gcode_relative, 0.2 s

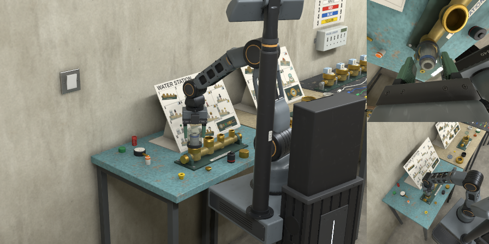R 408 94 124, 0 0 -100, -54 -84 0, 58. Camera -1161 1212 885, 78 -53 -35, -56 -83 0

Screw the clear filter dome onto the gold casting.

G91 G1 X-0.5 Y0.4 Z0.1 A-0.1 B-0.1 C-5.8 S50.1
